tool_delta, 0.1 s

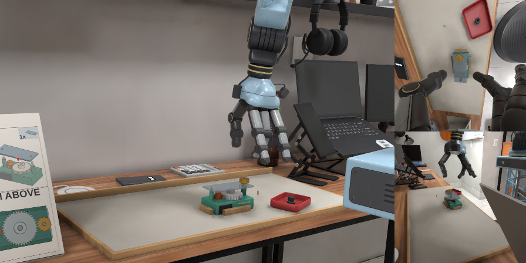R 136 239 1278, -10 99 10, 49 14 -86, 60, tips 0 -43 176, 30 120 161, 0 40 178, -30 119 162. Base. Camera 422, 1 16 99, 100 -5 0

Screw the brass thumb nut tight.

R491508472511498503520t500490500i500504497m500510500r500506495 B500500500
